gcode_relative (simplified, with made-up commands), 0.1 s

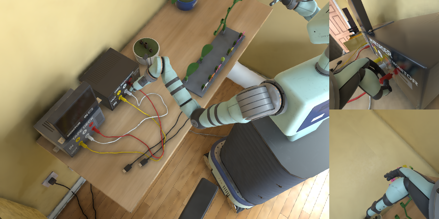R 488 -127 326, 7 99 12, 98 -9 19, 81, tips 13 -10 103, 18 89 104, 3 90 105. L 485 525 30, 39 19 -90, 41 -91 -1, 2, tips 14 -28 90, 15 -49 92, 5 -38 53. Base. Camera -211 701 1182, 41 -20 -89, -44 -90 0

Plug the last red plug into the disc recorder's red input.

T2 G91 G1 X1.5 Y1.0 Z0.2 A0.0 B0.0 C0.0 S0.0
